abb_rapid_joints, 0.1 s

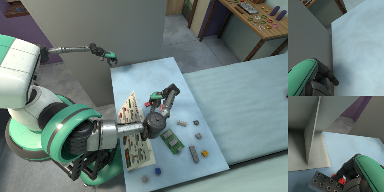R joints 61 44 -75 53 114 -83 -94, 465 -284 814, -20 -3 -98, -14 99 0, 15, tips 15 24 124, 15 65 125, 7 45 63, -11 42 56, -22 42 51. L joints 75 45 -92 76 76 -36 7, 607 200 868, 0 0 -100, -88 47 0, 14, tips 15 -27 124, 15 -67 125, 7 -43 74, -10 -40 66, -21 -39 60. Torso joints 315. Base. Camera 39 -489 1697, 44 30 -85, 53 -85 -3
T_ROB_R: MoveAbsJ [61.2,43.5,-75.4,53.5,113.7,-82.6,-93.9], vmax, fine, tool0;
T_ROB_R: g_MoveTo 15.4;
T_ROB_R: Set_thumb [14.7,24.4,124.1];
T_ROB_R: Set_index [14.9,65.0,125.2];
T_ROB_R: Set_middle [6.9,44.6,62.9];
T_ROB_R: Set_ring [-10.5,42.3,55.9];
T_ROB_R: Set_little [-22.0,41.6,50.7];
T_ROB_L: MoveAbsJ [75.0,44.7,-91.6,75.7,75.9,-36.2,7.3], vmax, fine, tool0;
T_ROB_L: g_MoveTo 13.7;
T_ROB_L: Set_thumb [15.0,-26.6,124.3];
T_ROB_L: Set_index [15.1,-67.1,125.1];
T_ROB_L: Set_middle [6.5,-43.5,73.7];
T_ROB_L: Set_ring [-9.7,-40.3,66.1];
T_ROB_L: Set_little [-21.0,-38.9,59.5];
Set_torso [315.2];
Set_base [0.0,0.0,0.0];

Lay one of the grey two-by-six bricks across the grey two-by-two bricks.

T_ROB_R: MoveAbsJ [63.2,46.7,-79.5,52.8,112.3,-91.1,-108.3], vmax, fine, tool0;
T_ROB_R: g_MoveTo 0.3;
T_ROB_R: Set_thumb [16.9,46.5,117.9];
T_ROB_R: Set_index [18.3,43.6,117.9];
T_ROB_R: Set_middle [6.9,44.6,62.8];
T_ROB_R: Set_ring [-10.7,42.6,55.7];
T_ROB_R: Set_little [-21.3,40.8,51.3];
T_ROB_L: g_MoveTo 13.6;
T_ROB_L: Set_thumb [15.1,-26.5,124.3];
T_ROB_L: Set_index [15.0,-67.3,125.1];
T_ROB_L: Set_middle [6.5,-43.6,73.9];
T_ROB_L: Set_ring [-9.8,-40.6,65.4];
T_ROB_L: Set_little [-21.2,-39.3,59.2];
